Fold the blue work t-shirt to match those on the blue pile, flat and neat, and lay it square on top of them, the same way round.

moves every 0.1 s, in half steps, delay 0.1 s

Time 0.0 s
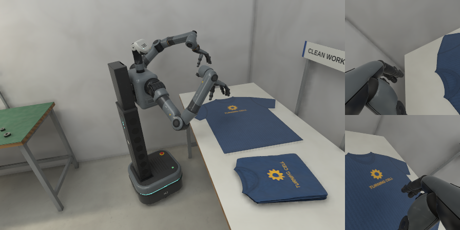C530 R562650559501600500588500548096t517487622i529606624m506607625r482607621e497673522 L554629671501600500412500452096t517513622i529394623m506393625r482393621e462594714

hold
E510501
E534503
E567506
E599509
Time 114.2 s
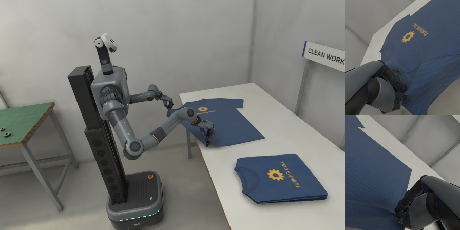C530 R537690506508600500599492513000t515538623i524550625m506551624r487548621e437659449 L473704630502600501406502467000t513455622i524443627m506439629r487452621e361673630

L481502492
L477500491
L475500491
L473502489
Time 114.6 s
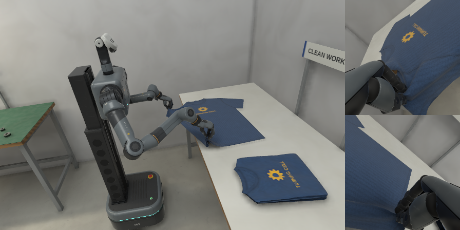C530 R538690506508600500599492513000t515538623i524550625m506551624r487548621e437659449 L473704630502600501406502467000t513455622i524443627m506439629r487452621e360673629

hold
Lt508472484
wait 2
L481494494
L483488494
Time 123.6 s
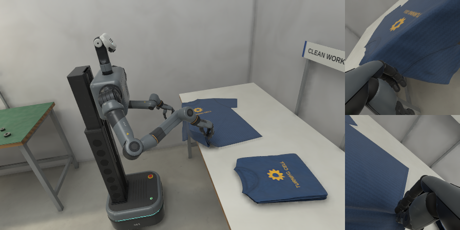C530 R537689506509600500599491513000t515538623i524550625m506551624r487548621e437658449 L472725629500600500406500467046t517485624i526422625m506422625r485422621e359673626

L501480504
L503464508500502500500
L506454513500504500500
L510448515500504500500
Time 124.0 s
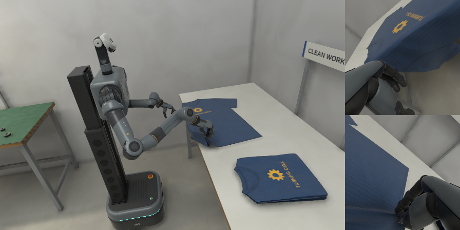C530 R537689506509600500599491513000t515538623i524550625m506551624r487548621e437658449 L473720630500600500406500467046t517485624i526422625m506422625r485422621e360673627

L514442518500506500500e516494536
L518438520500508500500
L523436525500508500500
L529436528500508500500
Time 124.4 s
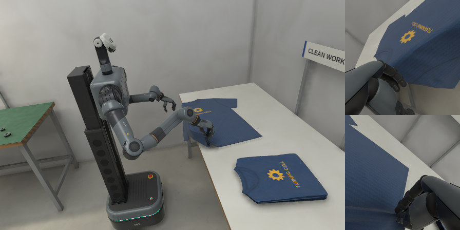C530 R537689506509600500599491513000t515538623i524550625m506551624r487548621e437659449 L476708634500600500404500471046t517485624i526422625m506422625r485422621e363672635

L537440529500510500500
L541448529500510500500
L545456530500510500500
L547462526500508500500
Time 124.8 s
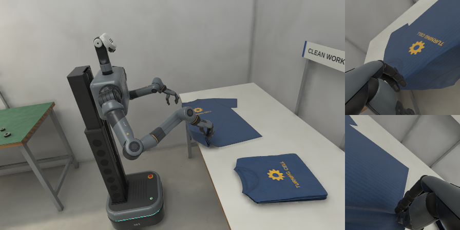C530 R537689506509600500599491513000t515538623i524550625m506551624r487548621e437659449 L483695640500600500402500478046t517485624i526422625m506422625r485422621e373671643

L550468522500508500500
L550476520500508500500
L546482520500506500500
L536486515500504500500
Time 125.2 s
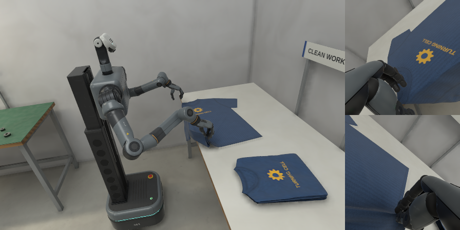C530 R537689506509600500599491513000t515538623i524550625m506551624r487548621e437659449 L494688645500600500401500485046t517485624i526422625m506422625r485422621e385670649

L519492508
L506498503
hold
hold
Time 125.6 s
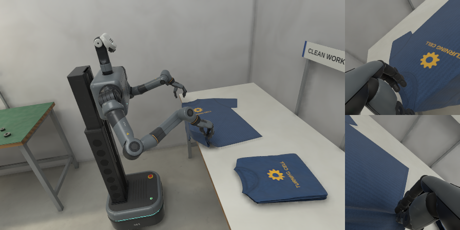C530 R537689506509600500599491513000t515538623i524550625m506551624r487548621e437659449 L499686647500600500401500487046t517485624i526422625m506422625r485422621e391669651

hold
hold
hold
hold
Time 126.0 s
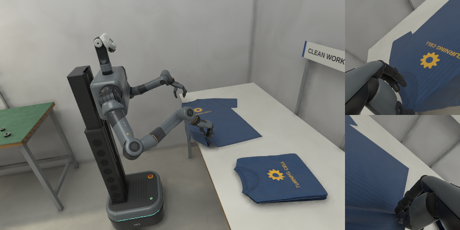C530 R537689506509600500599491513000t515538623i524550625m506551624r487548621e437658449 L499686647500600500401500487046t517485624i526422625m506422625r485422621e391669651

hold
hold
hold
hold
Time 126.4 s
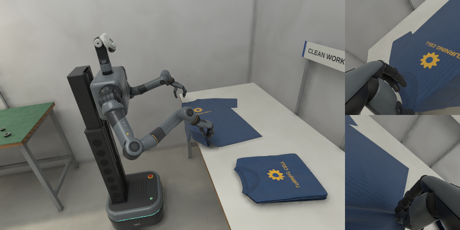C530 R537689506509600500599491513000t515538623i524550625m506551624r487548621e437658449 L499686647500600500401500487046t517485624i526422625m506422625r485422621e391669651

hold
hold
R489502495
R479506491
